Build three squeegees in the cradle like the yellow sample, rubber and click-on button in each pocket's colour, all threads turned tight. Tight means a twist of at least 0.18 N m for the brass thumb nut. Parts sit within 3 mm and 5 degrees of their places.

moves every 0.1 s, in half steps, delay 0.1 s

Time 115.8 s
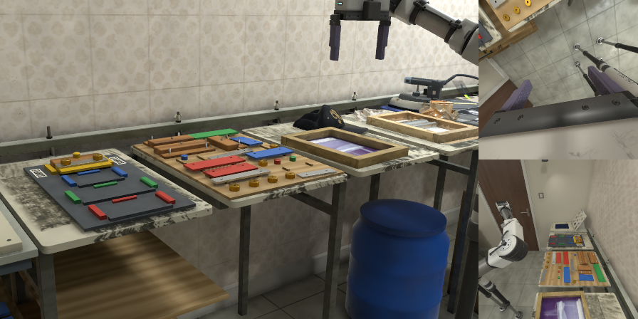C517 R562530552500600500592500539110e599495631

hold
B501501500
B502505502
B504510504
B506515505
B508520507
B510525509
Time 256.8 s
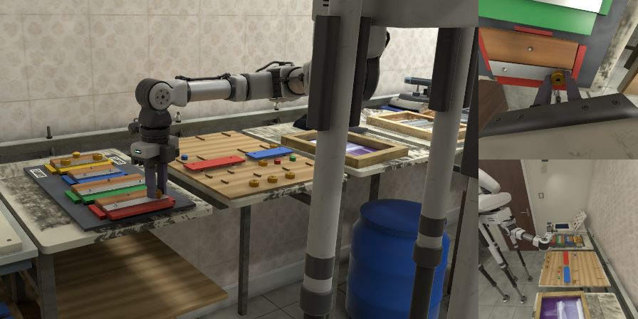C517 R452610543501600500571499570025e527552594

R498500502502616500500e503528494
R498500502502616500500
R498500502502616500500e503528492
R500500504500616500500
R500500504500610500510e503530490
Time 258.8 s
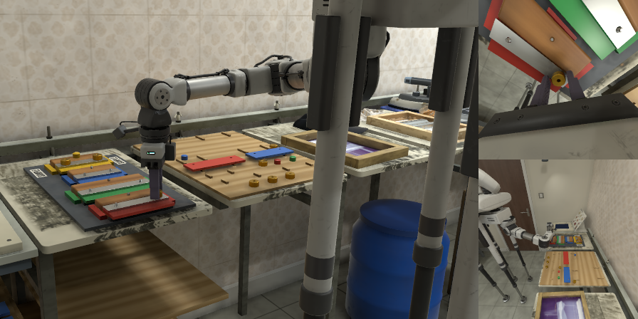C517 R452610543501600500481500598033e526545595

R500500500500382500500e498474504
R500500500500382500500
R500500500500382500500e496476502
R500500500500382500500
R500500500500382500500e498480502
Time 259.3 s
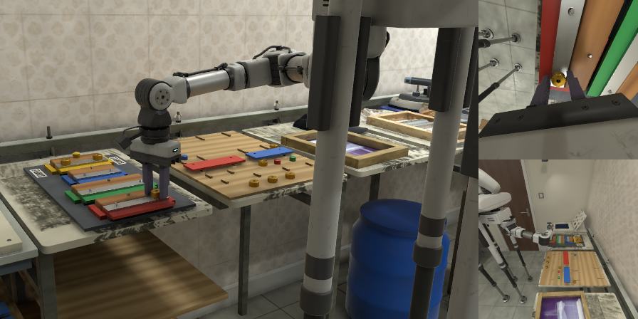C517 R452610543501600500406501533033e525539595

R500500500500382500500
R500500500498382500500e496482500
R500500500498382500500
R500500500500382500500e494478499
R500502498500382500500
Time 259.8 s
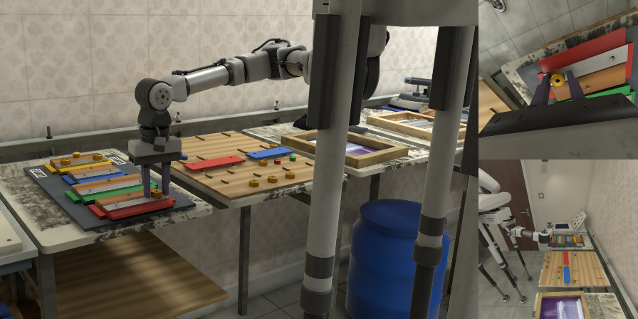C517 R452610544501600500423501436033e524535595

R500500498500382500500
R500498500500382500500e500482502
R500500500498382502500
R500500500498382500500e498488500
R500500500500390500500
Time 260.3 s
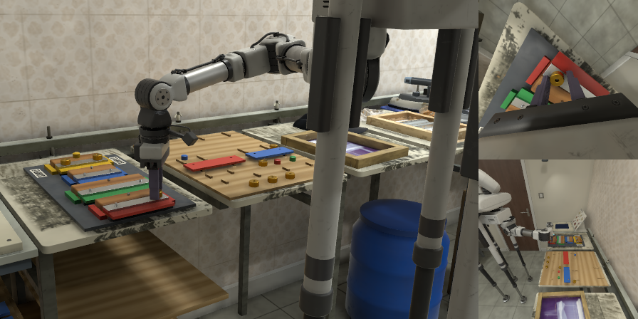C517 R452610543501600500526500403033e524532595

R500500500500428500500
hold
R500500502500496500500
hold
R500500500500502500467
R500500500500506500500e500496500
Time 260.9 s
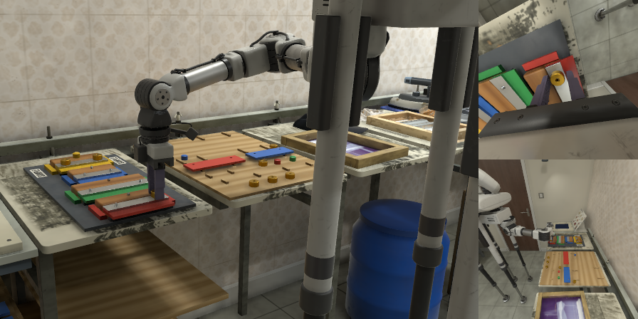C517 R452610544501600500546500411033e523531595

R500500500500516500500e500496502
R500500500500552500500
R500500498500590500500e500508500
R500500500500612500500
R500500500500616500500e502510500
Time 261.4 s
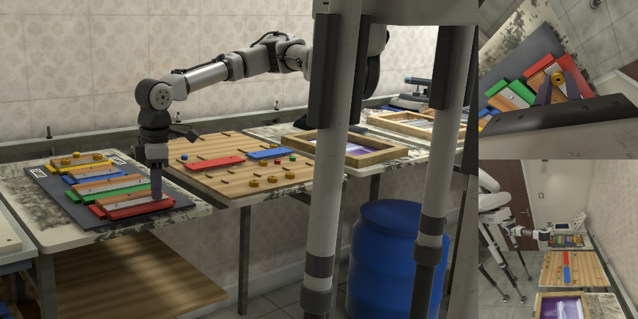C517 R452610543501600500504500400025e524532595

R500500500500616500500
R500500500500616500500
R500500500500616500500e504516500
R500500500500616500500
R500500500500616500500e500514498
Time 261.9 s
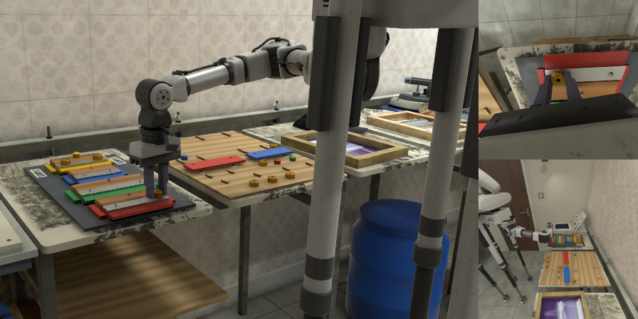C517 R452610544501600500417501444025e525536596

R500500500500616500500
R500500500500616498500e502514500
R498500500500616498500
R498500500500616498500
R498500500500616500500e502518498
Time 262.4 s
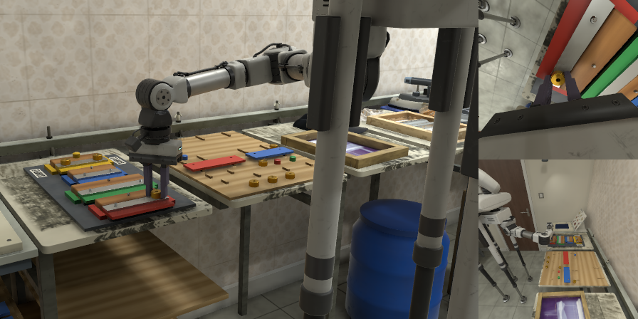C517 R452610544501600500409501541025e526541595

R498500500500616500500
R498500500500616500500
R498500500500616500500e502520498
R496500500500616500500
R496500500500616500500
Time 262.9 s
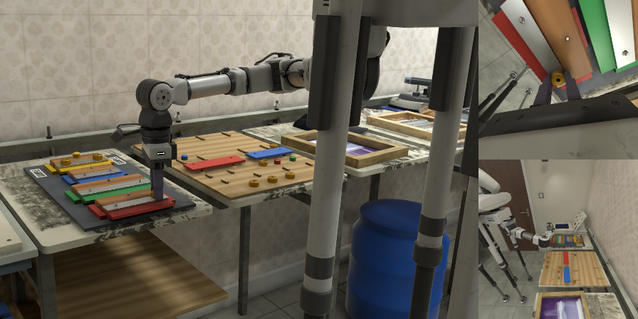C517 R452610543501600500487500599025e527546595

R496500502500616500500e504526496
R498500502500616500500
R498500502500616500500e503524494
R498500502502618500500
R498500502502618500500
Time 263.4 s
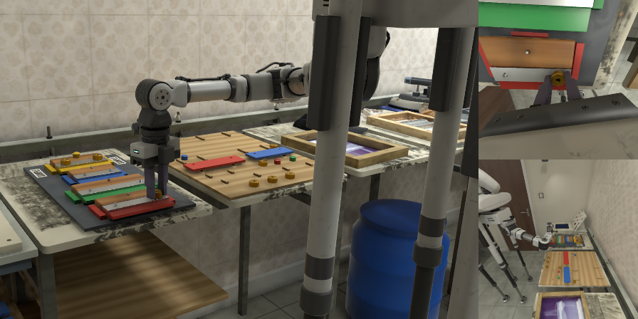C517 R452611543501600500578499563025e528553594

R498500502502616500500e501530492
R498500502500616500500
R500500504500616500500e505528492
R500500504502610500510
R500500502502576500508
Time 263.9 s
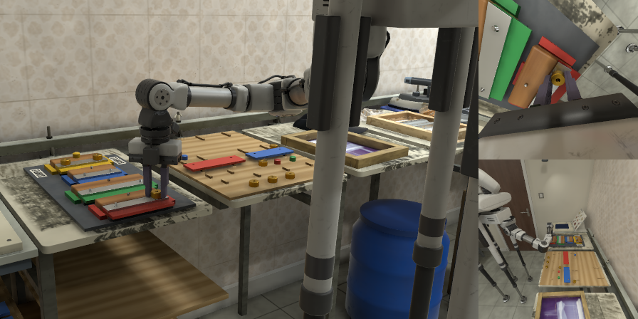C517 R452611543501600500594499467025e528561591

hold
R500498502500468500500
R500498502500414500500e497468510
R500500500500386500500
R500500498500382500500e497462512
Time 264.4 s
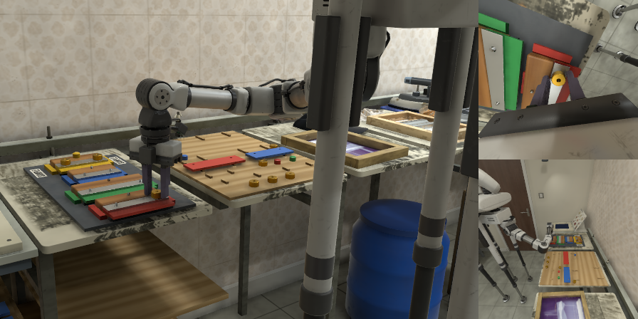C517 R452610544501600500600499491033e528558592

R500502498500382500500
R500500500500382500500e495466508
R500500500500382500500
R500500500500382500500e495470506
R500500498500382500500
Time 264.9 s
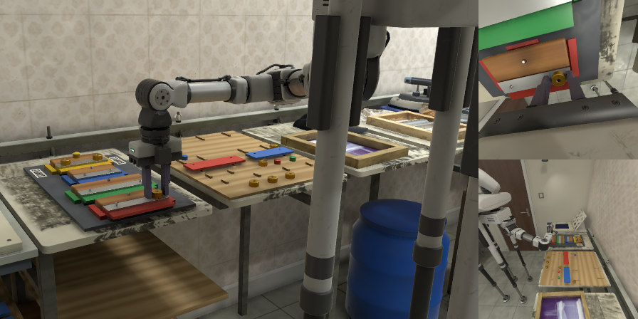C517 R452610544501600500567499574033e527550594

R500500500500382500500e495468506
R500500498500382500500
R500500500500382500500
R500500500500382498500e492476501
R500500502500382500500
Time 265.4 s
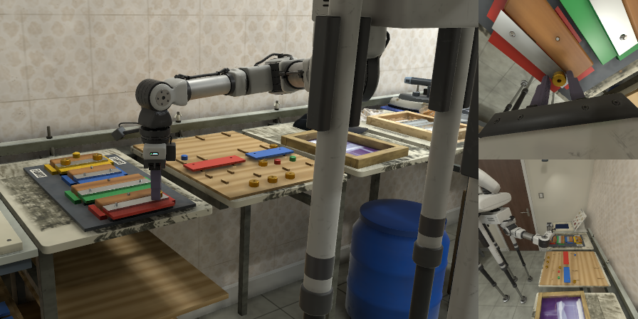C517 R452611543501600500460500592033e526544595

R500500500500382500500e494472501
R500500500500382500500
R500500500500382500500
R500500498498382500500e500484502
R500500498500382500500
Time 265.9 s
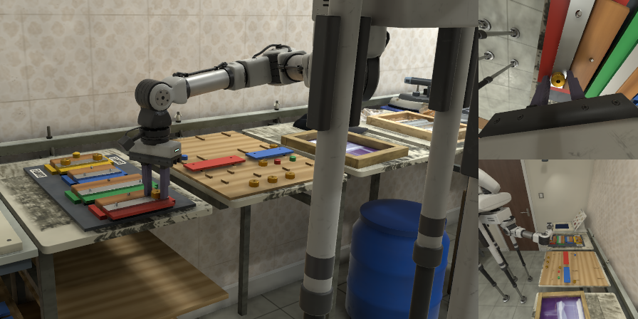C517 R452611544501600500403501523033e525538595

R500500500500382500500e494480499
R500500500500382500500
R500500500500382500500e494478499
R500500498498382500500
R500498500500382500500
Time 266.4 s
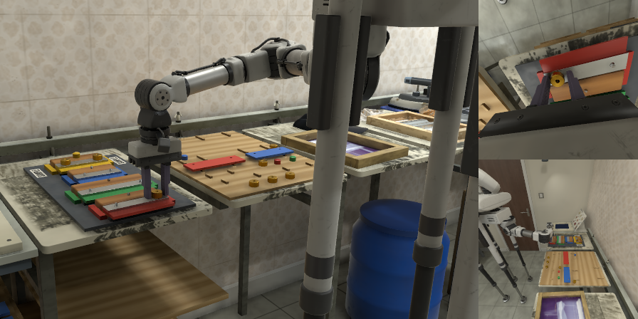C517 R452611543501600500431501428033e524534595

R500498502500384502500e500482500
R500500500500382500500
R500500500498382500500
R500502500498390500500e500492500
R500500500500428500500
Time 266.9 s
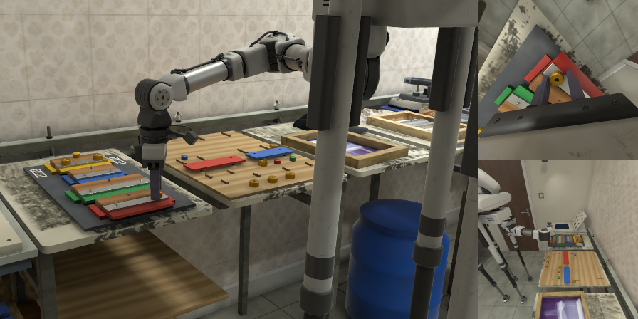C517 R452610543501600500526500403033e523531595

R500500500
hold
hold
R500500500500506500467
R500500500500518500500
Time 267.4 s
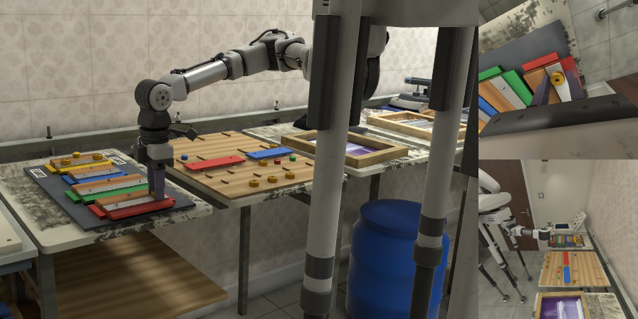C517 R452611544501600500546500411033e523530595

R500500500500554500500
R500500500500590500500e504508502
R500500500500610500500
R500500500500614500500
R500500500500616500500e502510500
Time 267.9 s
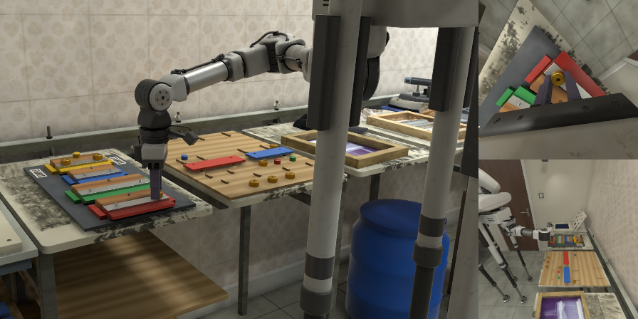C517 R452611544501600500484500401024e524533595

R500500500500616500500
R500500498500616500500
R500500498500616500500
R500500498500616500500e500516498
R500500498500616500500
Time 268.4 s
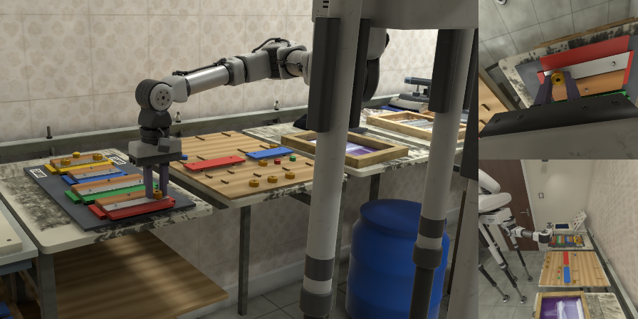C517 R452611544501600500407501462024e525537596

R500500498500616498500e502512500
R498500500500616498500
R498500500500616500500
R498500500500616500500e500516498
R496500500500616500500
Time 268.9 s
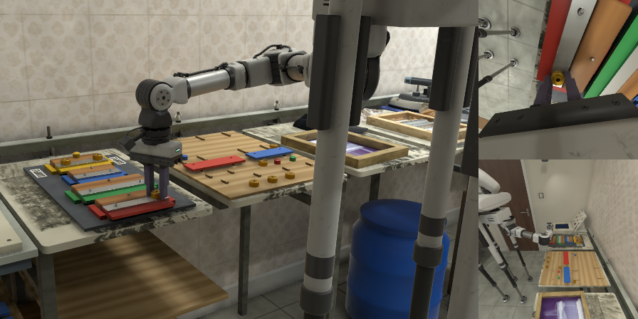C517 R452611544501600500419501559024e526541595

R496500500500616500500
R496500500500616500500e504524498
R496500502500616500500
R496500500500616500500
R496500500500616500500e502524496
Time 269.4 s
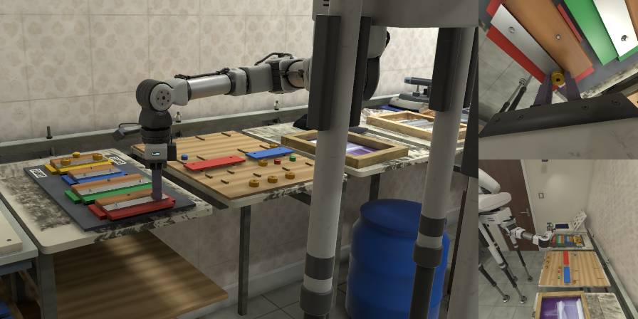C517 R453611544501600500507500600024e527547595

R496500500500616500500
R496500502502616500500
R496500502502618500500e501528494
R498500502502618500500
R498500504502616500500e503526494
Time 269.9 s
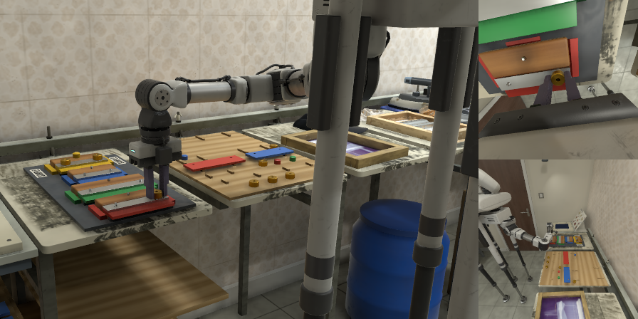C517 R452611543501600500593499536024e528554593

R498500504500610500500
R500500504502586500500
R500500500500462500500e498490502
hold
hold
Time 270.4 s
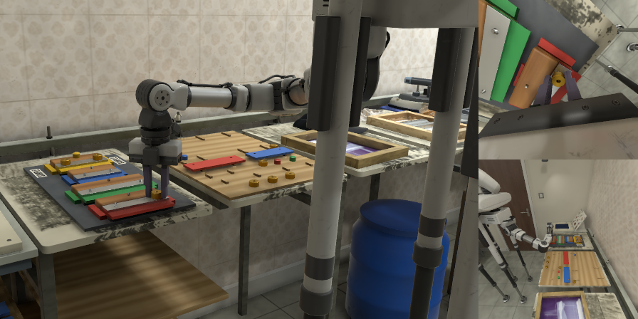C517 R452611543501600500600499509025e528556593

hold
R500500500500498500500
R500500500500508500500
R500500500500524500500
R500500500500532500500
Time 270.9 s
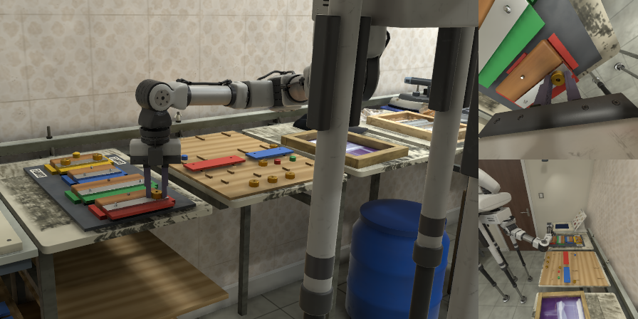C517 R452611543501600500600499506025e528557593

R500500502500530500500
R500500500500522500500
hold
hold
hold
